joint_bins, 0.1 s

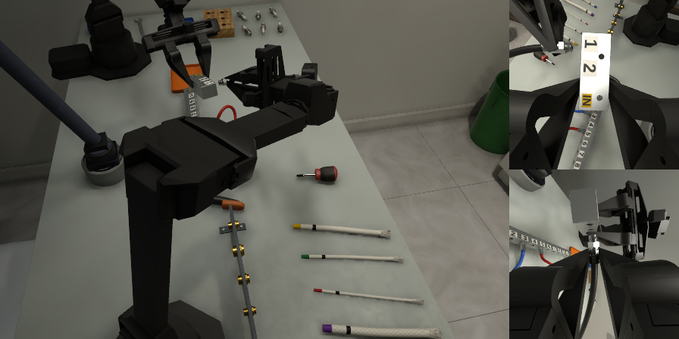R joints 34 16 97 78 85 -12, 296 -75 243, -54 81 -22, 3 28 96, 10. L joints 67 8 90 15 39 160, 236 -38 232, 12 -69 -71, -98 -18 1, 30. Camera 151 -651 672, 20 62 -76, 95 -32 0

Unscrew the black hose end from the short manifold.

128 131 124 127 130 130 24 129 128 130 126 127 130 99
